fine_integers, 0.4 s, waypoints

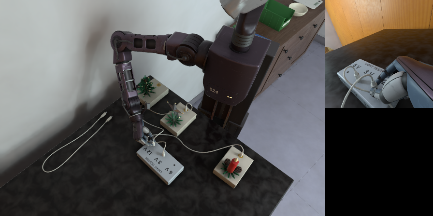R 313 -201 1070, -9 75 -65, 99 12 0, 1, tips 13 30 104, 13 50 105, 5 37 56, -9 35 50, -18 34 45. Base. Camera 735 93 2071, -50 -28 -82, -50 87 0
31339,-20081,106957,-15932,-17936,-7348,61,1348,3044,10388,1310,5050,10517,540,3679,5591,-871,3506,4975,-1818,3406,4501,0,0,0

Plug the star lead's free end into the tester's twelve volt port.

31274,-20092,106297,-15936,-17929,-7333,22,1393,4299,9935,1517,3774,10069,541,3804,5318,-871,3611,4759,-1812,3489,4415,-8,11,1
